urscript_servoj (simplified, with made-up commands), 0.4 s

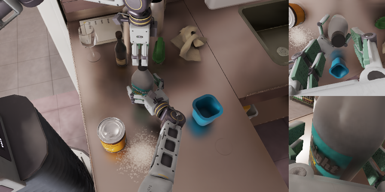R joints 87 37 -115 81 14 47 -117, 624 9 114, 0 98 -17, 100 0 0, 112. L joints 109 14 -90 69 105 -101 -156, 616 -2 323, 0 0 -100, 55 84 0, 62. Torso joints 375. Camera 364 -458 930, 25 43 -86, 87 -50 0
right: servoj([1.5245, 0.6406, -2.0022, 1.4091, 0.2404, 0.8117, -2.0454])
right: rq_move(0)
left: servoj([1.8990, 0.2422, -1.5650, 1.2123, 1.8412, -1.7587, -2.7242])
left: rq_move(114)
set_torso([0.375])

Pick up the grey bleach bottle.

right: servoj([1.5247, 0.6406, -2.0017, 1.4072, 0.2402, 0.8148, -2.0425])
right: rq_move(91)
